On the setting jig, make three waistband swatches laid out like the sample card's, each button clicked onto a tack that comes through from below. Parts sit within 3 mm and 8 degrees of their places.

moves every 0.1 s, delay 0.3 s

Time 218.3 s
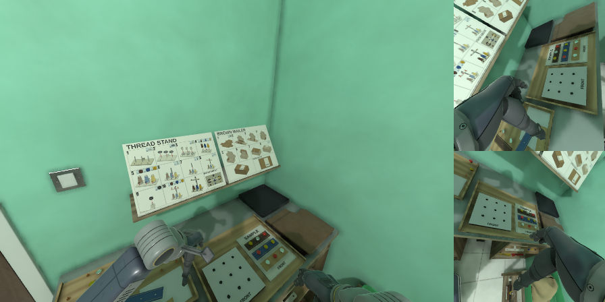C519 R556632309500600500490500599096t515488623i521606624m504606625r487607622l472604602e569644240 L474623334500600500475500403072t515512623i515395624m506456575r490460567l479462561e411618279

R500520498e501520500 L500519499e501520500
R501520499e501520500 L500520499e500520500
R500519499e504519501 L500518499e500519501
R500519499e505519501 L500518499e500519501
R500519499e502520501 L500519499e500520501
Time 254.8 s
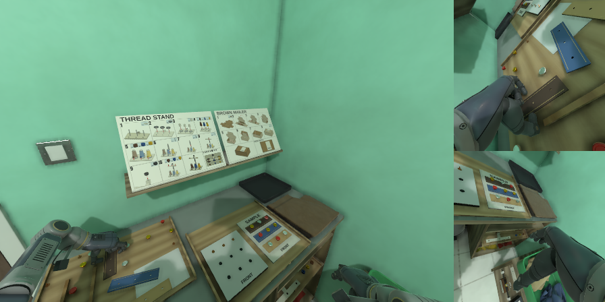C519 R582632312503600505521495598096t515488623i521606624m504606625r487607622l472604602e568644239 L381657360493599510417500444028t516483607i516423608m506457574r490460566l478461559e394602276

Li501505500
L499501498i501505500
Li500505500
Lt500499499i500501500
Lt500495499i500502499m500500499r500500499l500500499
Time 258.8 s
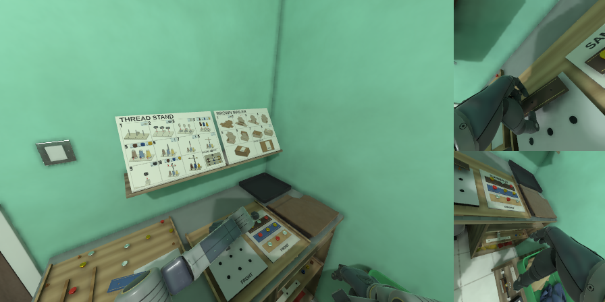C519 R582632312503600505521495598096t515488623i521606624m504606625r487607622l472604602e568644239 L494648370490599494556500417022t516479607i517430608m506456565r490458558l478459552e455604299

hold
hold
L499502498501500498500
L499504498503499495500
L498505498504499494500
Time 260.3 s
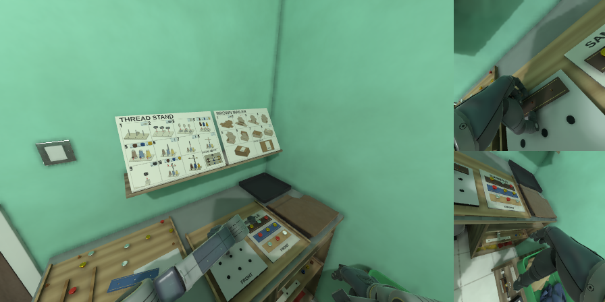C519 R582632312503600505521495598096t515488623i521606624m504606625r487607622l472604602e568644239 L494654370498600499556500417022t516479608i517429608m506456566r490459559l479460553e451610296

Lt500502500i499493500m500500504r500500502l500500502
Li499494499m500500506r500500503l500500503
L499498500i499495499m500500506r500500504l500500503
L498489500i500499499m500500504l500500503
L495481499t501498499i501505500m500500503r500501504l500501504
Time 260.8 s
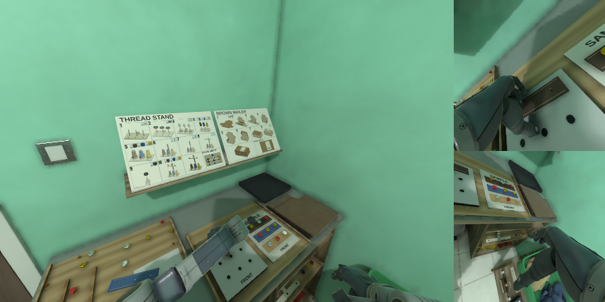C519 R582632312503600505521495598096t515488623i521606624m504606625r487607622l472604602e568644239 L494654370498600499556500417030t515484607i516423608m506456568r490459560l479460554e451610296

L481479500501501499500t502489499i502513501
L466482502t501489499i501512501
L455489503500502500500t501489499i501511500e466504496
L451495503500502500500i500505500e464505493
L450498503500502500500i500503500
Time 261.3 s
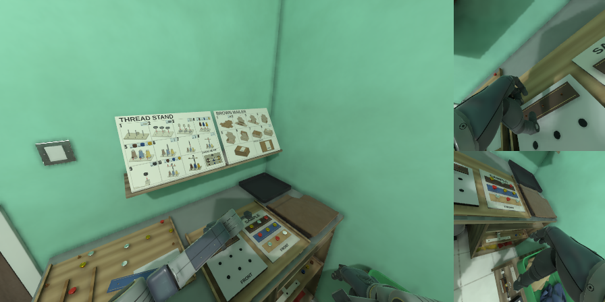C519 R582632312503600505521495598096t515488623i521606624m504606625r487607622l472604602e567644239 L488647371499600500555500417021t517478607i517429608m506456574r490460566l478461560e447609296

L450500503500502500500t499504500i500502499
L450500503500502499500i501505498m500500498r500500499l501500498
L451501503t500500501i500501500m500500499r499500500l501500500
L453505503500501500500t500498500i500501500r500500499l500500499e476504487
L459509502501502500500t501498500i500498501m500500501r500500501l500500501e479504487
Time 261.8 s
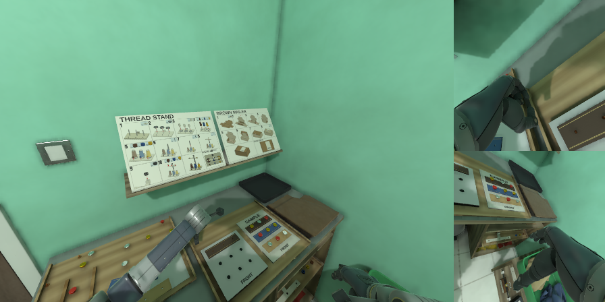C519 R582632312503600505521495598096t515488623i521606624m504606625r487607622l472604602e568644239 L464645373499600500553500415010t517471606i518436608m506456575r490460566l478461560e429613291

L472514501t500499499i500501500e487505488
L486516500500501500500t501498500i500499500
L495510500t500498500
L499503499
L500500499
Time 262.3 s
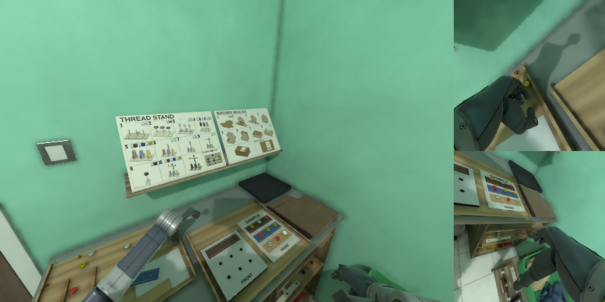C519 R582632312503600505521494598096t515488623i521606624m504606625r487607622l472604602e568644239 L441650375500600500550500413009t517471606i518437608m506457574r490460566l479461560e417616284

hold
L500500499
L499505499
L497510498
L498511498
L499510499t500496500i500504500
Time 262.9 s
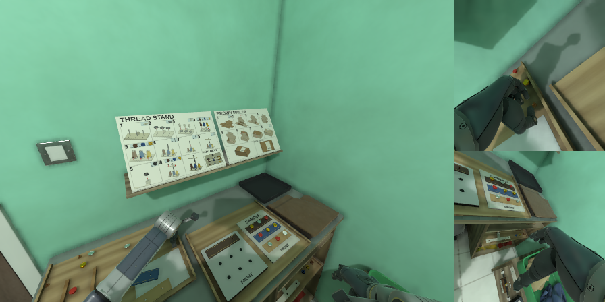C519 R582632312503600505521495598096t515488623i521606624m504606625r487607622l472604602e568644239 L440652375500600500550500413008t517469606i518437608m506456574r490460566l479461560e417617283

L500507499i500505500
Lt500496500
L500501499i500505500
Lt500498500
Lt500498500i500505500
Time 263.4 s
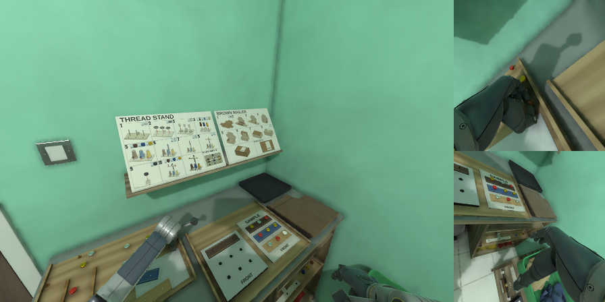C519 R582632312503600505521495598096t515488623i521606624m504606625r487607622l472604602e568644239 L439658375500600500550500413004t517467606i518439608m506457574r490460566l479461560e417619281

Lt500498500i500505500
Lt500502500i500501500
Lt501499498i501503498m500500499r500500499l500500499
L501500498t501496497i501505497m500500497r500500497l501500497
L501490498500502500500t501493496i501507496
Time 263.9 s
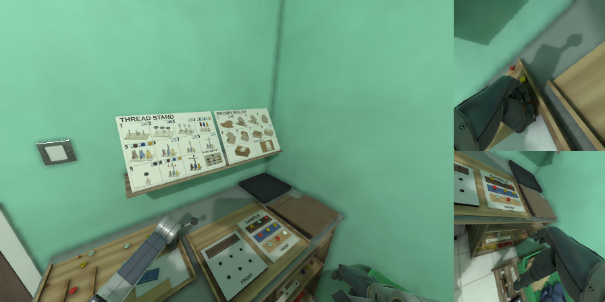C519 R582632312503600505521494598096t515488623i521606624m504606625r487607622l472604602e568644239 L439658375500600500550500413000t517464607i518443608m506457574r490460566l479461560e417619281

L504479497500505500500i501507497m500500497r500500497l501500497
L515473493500509500500m500500497r500500497l501500497
L528473487500513500500m500500497r500500497
L539479483500515500500m500500497r500500497l500500498e500499502
L546488480500515500500m500500497r500500497l500500498e503500502
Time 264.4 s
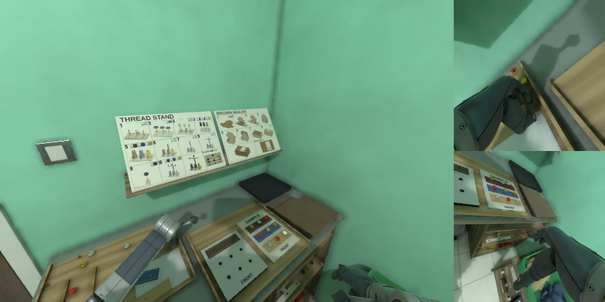C519 R582632312503600505521495598096t515488623i521606624m504606625r487607622l472604602e568644239 L440653374500600500547500411000t518465606i519443608m506456571r490460563l479461557e417618282

L548494479500515500500
L549497479500516500500m500500497r500499498l500499498
L549499479500516500500
L548500479500515499500
L546501480499515499500m500499498r499499499l500499499e511500506
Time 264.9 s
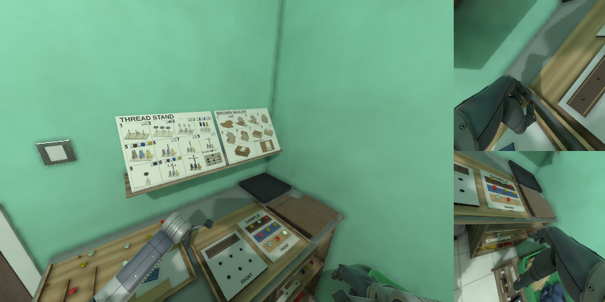C519 R582632312503600505521494598096t515488623i521606624m504606625r487607622l472604602e568644239 L462644365500600500521500402000t518465606i518444608m506456566r490460559l479461553e418618282

L542504482499515500500e510499506
L529509487500513500500e506502500
L517513492500511499500r500499499l500499499e501505496
L506510496500506499500
hold
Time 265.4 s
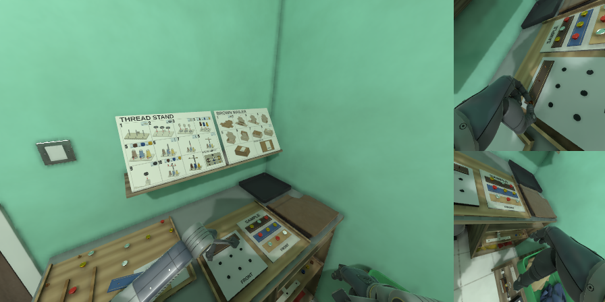C519 R582632312503600505521495598096t515488623i521606624m504606625r487607622l472604602e568644240 L488645354500600500491500400000t518465606i518444608m506455563r490459557l478459551e425619285

hold
L500499499
L500500499
L500505499
L500510499
L500511499
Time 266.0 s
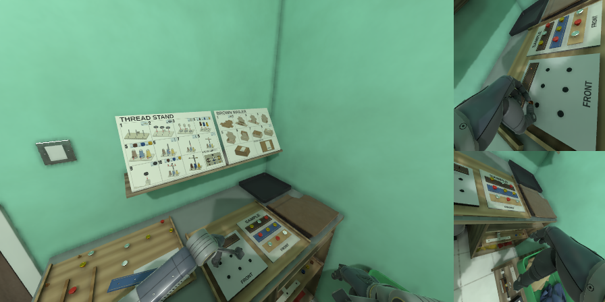C519 R582632312503600505521495598096t515488623i521606624m504606625r487607622l472604602e568643240 L492649352500600500481500402000t518465606i518444608m506455562r490458556l478458551e425621284

L500510499t500495498i501506497r500499500
L499506499t500498499i500502499r500499500
L499503499t500501500i500499500r500501500
Lt500502500i499497500r500501500
Lt500504500i499496500
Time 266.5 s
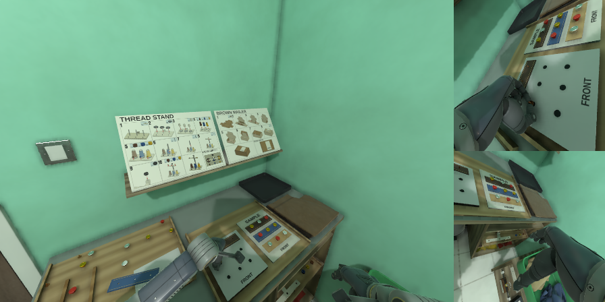C519 R582632312503600505521495598096t515488623i521606624m504606625r487607622l472604602e568643240 L493653352500600500481500402000t517465606i518444608m506455562r490458556l478458551e426623282

Lt500505500i499495500
Lt500502500
L499498499t500501500
L498489498500502500500
L494480496500503500500i500498500m500501504r500501502l500501501
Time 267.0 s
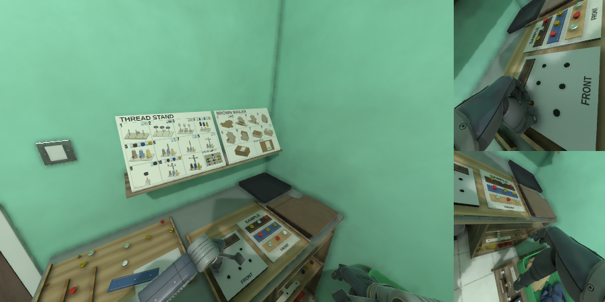C519 R582632312503600505521495598096t515488623i521606624m504606625r487607622l472604602e568644240 L493654352500600500481500402006t517469606i518440608m506455562r490458556l478458551e426623281

L481479488500504500500m500502507r500501506l501502505
L468482480500506500500i500499500m500502507r500501506l500501504e474503482
L458489474500507500500m500500506l500500504e470508471
L454496472500507500500m500499505r500500502l500501504e472512462
L454499472500507500500r500500502e476513458
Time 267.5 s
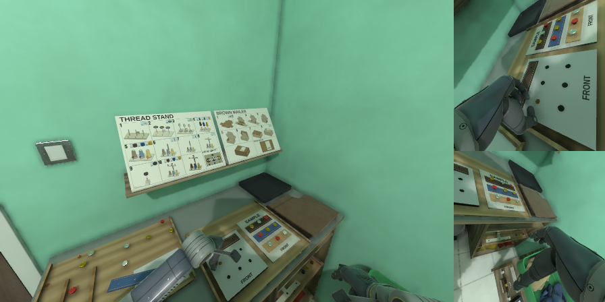C519 R582632312503600505521495598096t515488623i521606624m504606625r487607622l472604602e568643239 L489648350500600500477500403008t517469606i518437608m506457566r490459559l478459552e422623280

L455499472500507500500r500500502l501501503e480511457
L455500472499507501500r500500502
L454500472499507501500r500500502
L454500472499507500500
L454500471499507500500m500500501
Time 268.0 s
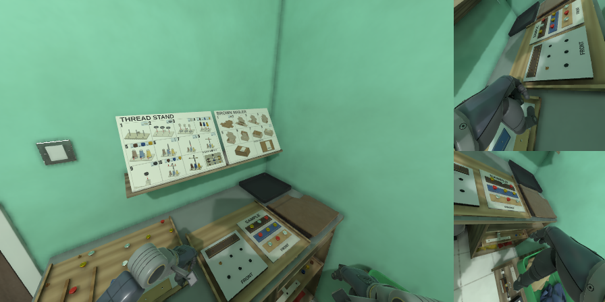C519 R582632313503600505521495598096t515488623i521606624m504606625r487607622l472604602e568644240 L465645336501600501464501407008t517469606i518436608m506457574r490459564l478461558e408629259

L454500472500507500500e495501461
L454501472500507500500e495498464
L454501472499507501500e497497468
L454500472499507501500e497495473
L454500472499507500500
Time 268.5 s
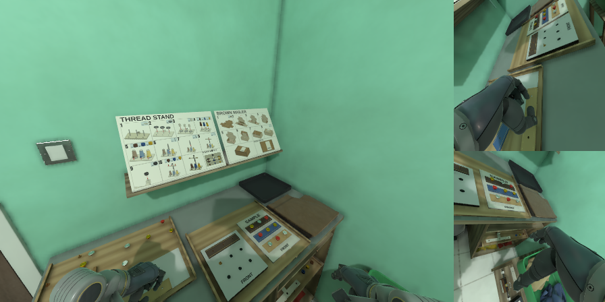C519 R582632313503600505521495598096t515488623i521606624m504606625r487607622l472604602e569644240 L439645321501600501452501412008t517469606i518436608m506457574r490460566l479461559e404633235

L454500472499507500500
L455500472499507500500
L455501472500507500500
L457504474500507500500e492489485
L462509476499507501500e492489488
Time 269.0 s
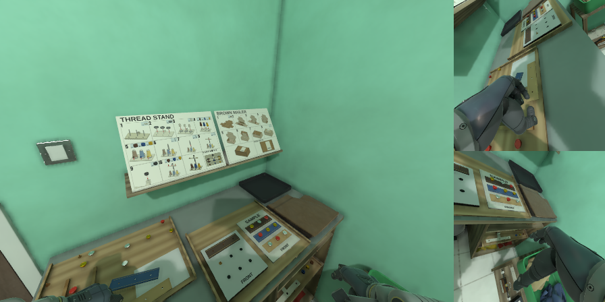C519 R582632313503600505521495598096t515488623i521606624m504606625r487607622l472604602e568644240 L413645305500600500441500419008t517469606i518436608m506457574r490460566l479461559e403630219

L474514483499506501500
L486517491500505500500
L495511496500503500500
hold
hold
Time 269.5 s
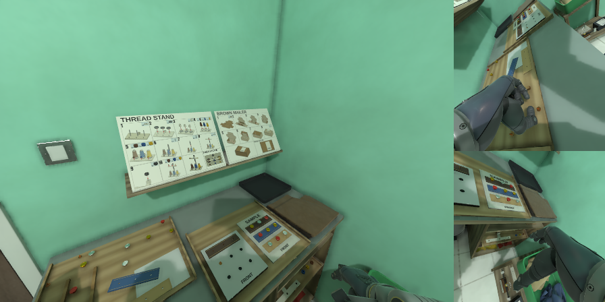C519 R582632313503600505521494598096t515488623i521606624m504606625r487607622l472604602e568644240 L392649293500600500431500428008t517469606i518436608m506457574r490460566l479461559e401626212

hold
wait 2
L501500500
hold
hold
L501499499
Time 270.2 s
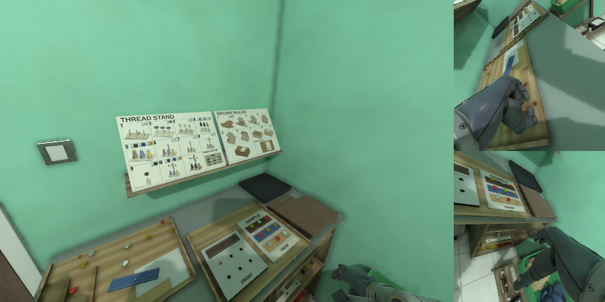C519 R582632313503600505521495598096t515488623i521606624m504606625r487607622l472604602e568644240 L390652292500600500429500430008t517469606i518436608m506457574r490460566l479461559e401627212

hold
L501500499
L502505500
L503510501
L502511500
L501510499t500496500i500504500
L501506499t500495500i500505500
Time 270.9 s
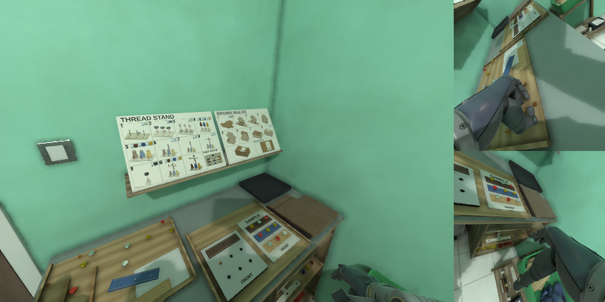C519 R582632313503600505521494598096t515488623i521606624m504606625r487607622l472604602e568644240 L391653292500600500429500430008t517469606i518436608m506457574r490460566l479461559e402627212

L501503499i501505500
Li501505500
Li500505500
Lt500499500i500505500
Lt500498500i500505500
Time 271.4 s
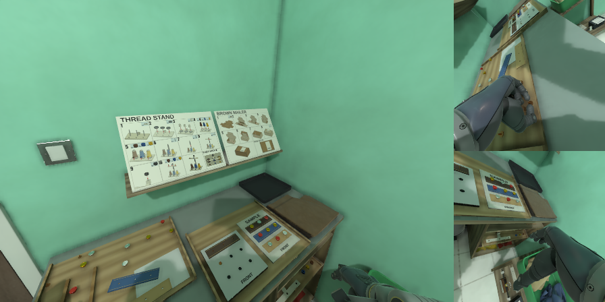C519 R582632313503600505521495598096t515488623i521606624m504606625r487607622l472604602e568644240 L392658292500600500429500429002t517465606i518440608m506457574r490460566l479461559e404629212

Lt500501499i500501499
Lt501498498i501504498m500500498r500500499l500500499
L499500498t501495497i501506497m500500497r500500497l500500497
L500490499t501494497i501506497m500500497l501500497
L503479501500498500500t501493497i502507497m500500497r500500497
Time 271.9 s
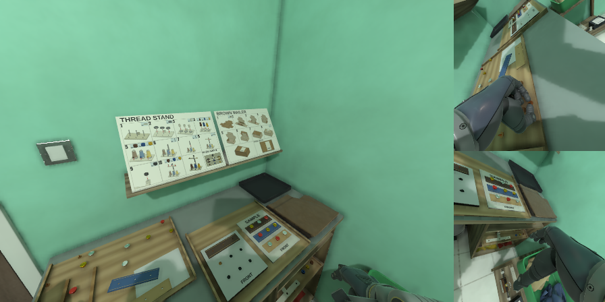C519 R582632313503600505521494598096t515488623i521606624m504606625r487607622l472604602e568644240 L392658292500600500429501429000t517465607i518443608m506457574r490460566l479461559e404629212

L516473508500496500500t500494497i501506497m500500497r500500497l501499498e492495503
L529473517500495501500t500496498i500504498m500500497l500500498
L539480523500494501500t501497499m500500497r500500497l500500498
L544489526500493500500m500500497r500499498l500499498
L546494527501493499500
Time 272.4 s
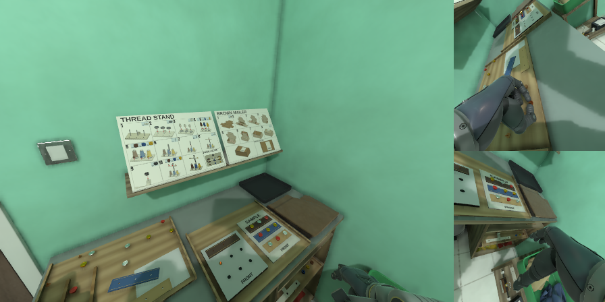C519 R582632313503600505521494598096t515488623i521606624m504606625r487607622l472604602e569644240 L395650294500600500431500427000t517465606i519443608m507456570r490460562l479461556e402627213

L546497526501494499500m500499499l500499499e502505520
L546499526500494500500t500496498r499499499
L546499527500494500500
L546499527501494500500
L546499527501493500500t501495498i501504498m500500499
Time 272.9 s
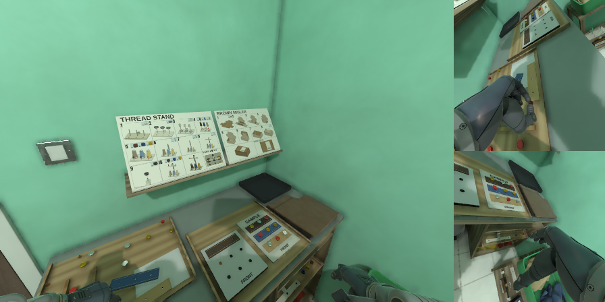C519 R582632313503600505521494598096t515488623i521606624m504606625r487607622l472604602e569644240 L418644309500600500441500420000t518465607i518444608m507456566r490459559l479459553e402630223

L546499527501493500500t501495497i501505497m500500498r500499499l500499499
L545500527501493500500t501494497r500499498e502495540
L545500527501493499500t501493497i501506497m500500498l500499499
L546499527501494499500t501492496i502507496l500500499
L546499527500494500500
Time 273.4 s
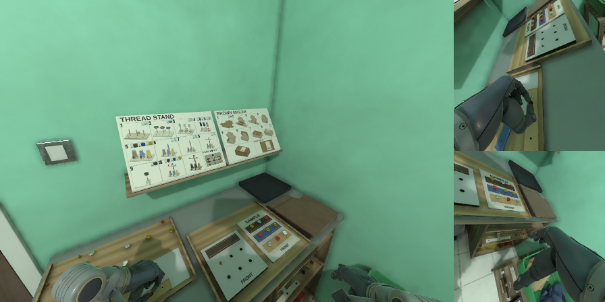C519 R582632313503600505521494598096t515488623i521606624m504606625r487607622l472604602e568644240 L441644323500600500450499414000t517465607i519444608m507456565r490458558l478459553e402631241

L545499527500493500500i501507496
L545500527501493500500r500499499e521487543
L545500527501493500500e524485542
L545499528501493500500e529484539
L544499528501494500500e533483536
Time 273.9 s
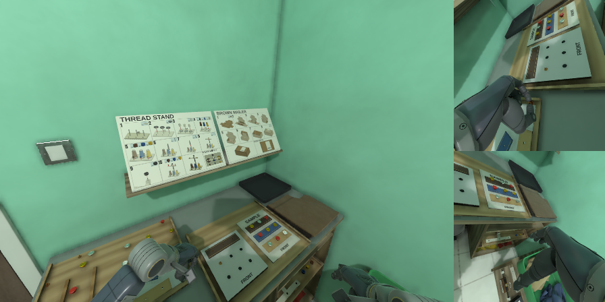C519 R582632313503600505521494598096t515488623i521606624m504606625r487607622l472604602e568644240 L470644339500600499462499407000t517465606i519444608m507456563r490457557l478458551e409626266

L542501526500494499500e535484531
L539504524500493499500e534486525
L527509518501494500500
L514513510501495500500
L504509504
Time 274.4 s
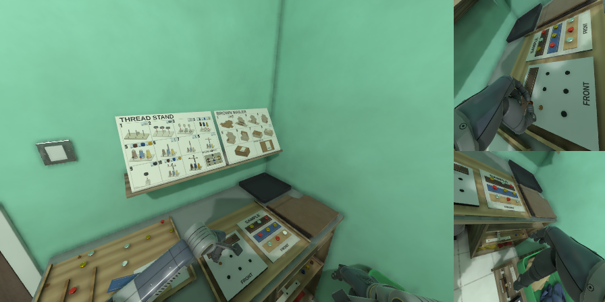C519 R582632312503600505521495598096t515488623i521606624m504606625r487607622l472604602e568644239 L495644355500600500473500404000t517465606i518444608m507456563r490457556l478458551e426617287

Lt501494497i501506497
L498500499t501496498i501504498
Lt501497498i501503498m500500501r500501501
Lm500500502r500501502l501500501
Lt500497498l501501502
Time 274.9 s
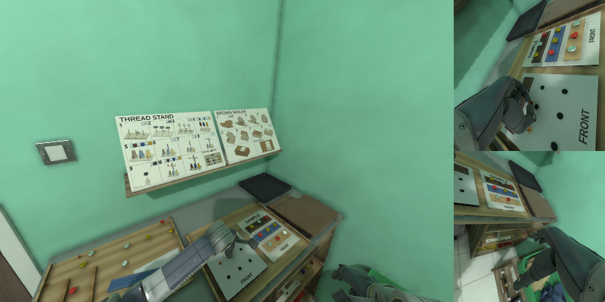C519 R582632312503600505521494598096t515488623i521606624m504606625r487607622l472604602e568644239 L504648360500600500480500402000t517465606i518444608m507456563r490457556l478458551e434615291

Lm500500502
L498499499
hold
hold
L499500499
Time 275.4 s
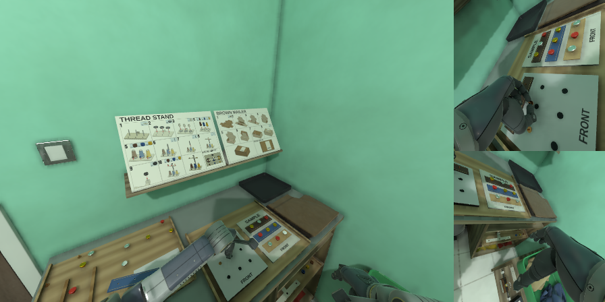C519 R582632312503600505521495598096t515488623i521606624m504606625r487607622l472604602e568644239 L504649360500600500480500402001t518465606i519444608m507456565r490458558l478459553e434615291

hold
L499502499
L500508498
L500511497
L500511498
L499508499t500498499i500502499
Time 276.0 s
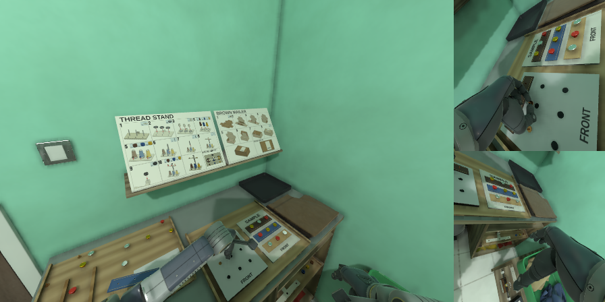C519 R582632312503600505521495598096t515488623i521606624m504606625r487607622l472604602e568644239 L503650360500600500480500402001t517465606i519444608m507456566r490458558l478459553e434615291

L499504499t500499500i500501500
L499501499t500502500i500498500
L500500499t500503500i500497500
Lt500505500i500495500
Lt500503500i499496500
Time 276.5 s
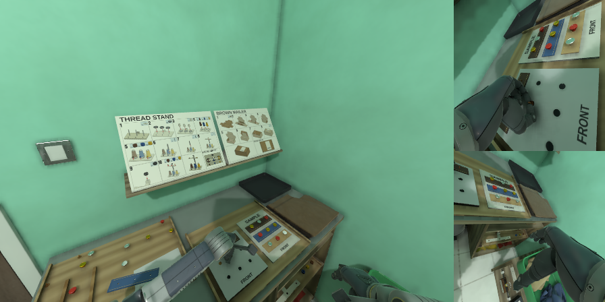C519 R582632312503600505521495598096t515488623i521606624m504606625r487607622l472604602e568644239 L503654360500600500480500402001t517465606i519444608m507456566r490458558l478459553e434617289

Li499496500
L498494499500499500500i500498500
L497483498
L487478494500498500500i500499500m500501503r500500502l500500502
L471480487500496500500m500501505r500499503e479501493
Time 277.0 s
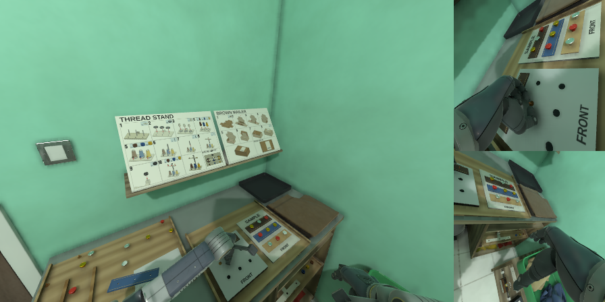C519 R582632312503600505521495598096t515488623i521606624m504606625r487607622l472604602e568644239 L503654360500600500481500402008t517469606i518438608m507456566r490458558l478459553e434617289

L458486482500495500500m500500506r500502505e470507484
L451493479500495500500m500500505r500502504l500500502e469513476
L449498478499495500500r500501502e470516471
L450499479499495500500r500500502l500500502e473515468
L450500479500496501500r500500502e476514465
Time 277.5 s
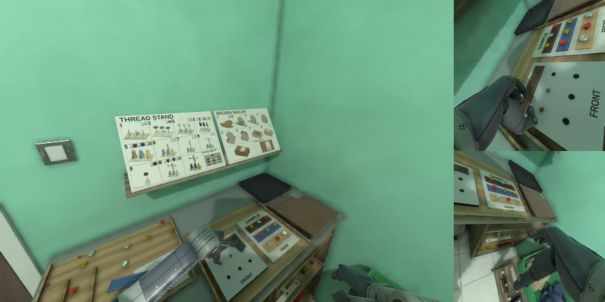C519 R582632312503600505521495598096t515488623i521606624m504606625r487607622l472604602e568644239 L489645354500600501487501401008t517469606i518436608m507456572r490459562l478459555e426618286

L449500478500496501500l500500502e479513463
L450500478499495500500r500501501e483513462
L450500479499495500500e486511462
L450500479500495501500l501501501e489510462
L450500479500495501500e493509462
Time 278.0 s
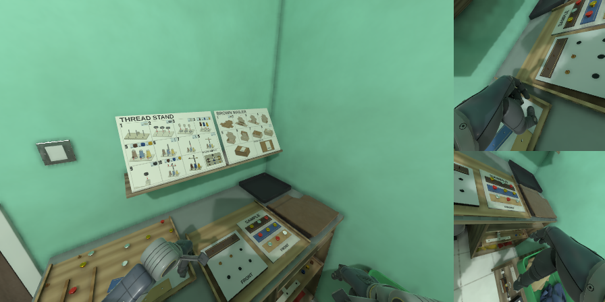C519 R582632312503600505521495598096t515488623i521606624m504606625r487607622l472604602e568644240 L461645343500600501496501400008t517469606i518436608m507457574r490459565l478460558e411627267

L451500479499495500500e496508464
L451500479499495500500e498506466
L450500479500495500500e500505468
L450499479500495500500e501503471
L450499479499495501500e501501474
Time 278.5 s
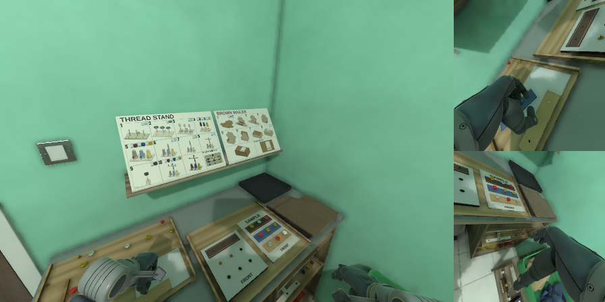C519 R582632313503600505521495598096t515488623i521606624m504606625r487607622l472604602e568644240 L434645331500600500506500400008t517469606i518436608m507457574r490460566l479460559e407633245

L450500479499496501500e501500477
L451500479500496500500e500499479
L451499479500495500500e498498482
L450499479500495500500e496496484
L450500479500495500500e495495486
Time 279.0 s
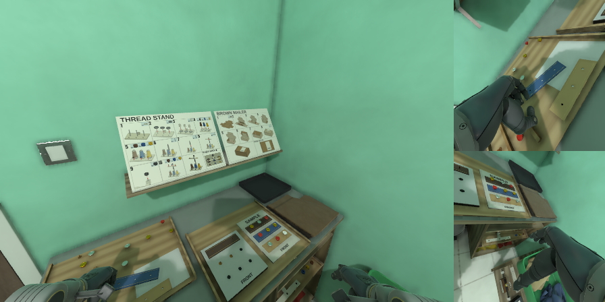C519 R582632313503600505521495598096t515488623i521606624m504606625r487607622l472604602e568644240 L406645320500600500515500401008t517469606i518436608m507457574r490460566l479460559e407634229

L452502479500495500500e496496489
L454506480500495501500e504502498
L464511484500495501500e513509506
L479517490499496500500e517511509
L491515495499497500500e514509507
